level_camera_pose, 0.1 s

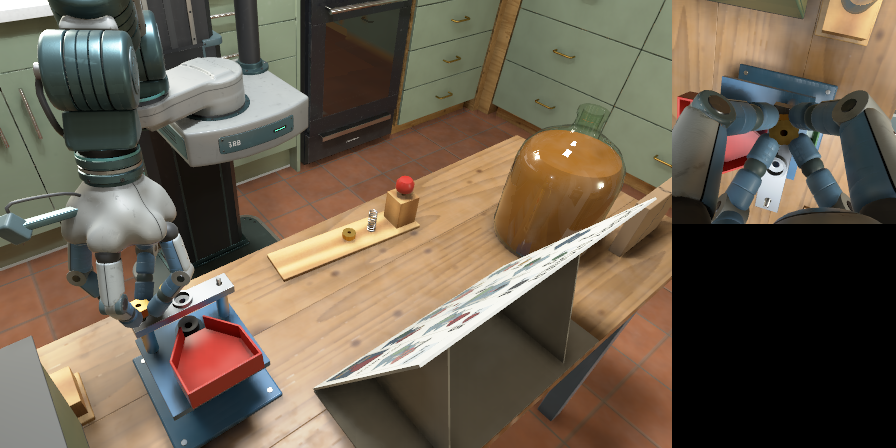R -208 442 347, 1 97 -24, -4 24 97, 20, tips 0 -19 156, 19 0 156, 0 19 156, -19 0 156. Base. Camera 1354, 3 66 75, 100 -5 0
R448610337501597476496524597020t500500500i500500500m500500500r500500500 B500500500

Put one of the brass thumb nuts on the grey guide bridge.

R448611336500600492496508600005t500509496i486500493m500485492r515500492
